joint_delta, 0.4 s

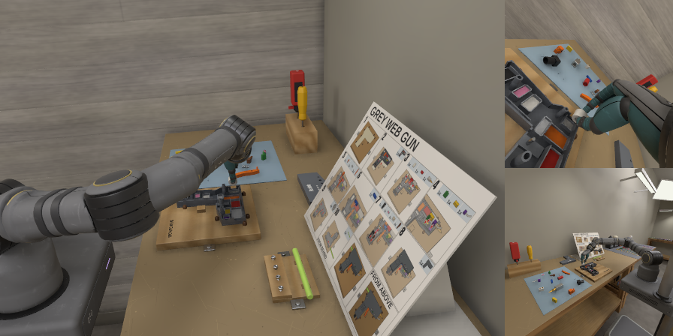R joints 33 77 89 94 -47 47 -42, 461 292 69, 0 22 -98, 0 98 22, 3, tips 13 29 104, 13 51 105, 6 38 53. Torso joints 526. Base. Camera 444 -675 535, 6 91 -42, 99 -9 -6

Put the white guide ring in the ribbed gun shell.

R503508492504498495493497t501508498i501493498m500500500 B500500500
